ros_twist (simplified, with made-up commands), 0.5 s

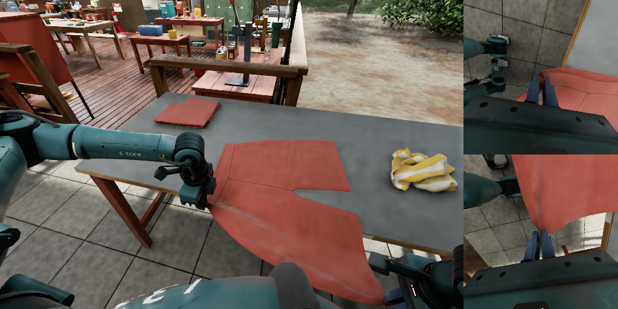R 268 -265 836, 4 -1 -100, 100 1 4, 7. L 389 184 838, 4 -1 -100, 100 1 4, 8. Base. Head 15 42. Camera 110 22 1308, 72 19 -67, 26 -97 0

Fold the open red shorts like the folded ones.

right_twist: {linear: {x: 0.020, y: 0.002, z: 0.075}, angular: {x: 0.00, y: 0.00, z: 0.00}}
right_gripper: {position: 0.007}
left_twist: {linear: {x: 0.019, y: 0.001, z: 0.033}, angular: {x: 0.00, y: 0.00, z: 0.00}}
left_gripper: {position: 0.005}
cmd_vel: {linear: {x: -0.001, y: 0.000}, angular: {z: 0.000}}
head: {pan: 0.00, tilt: 0.00}
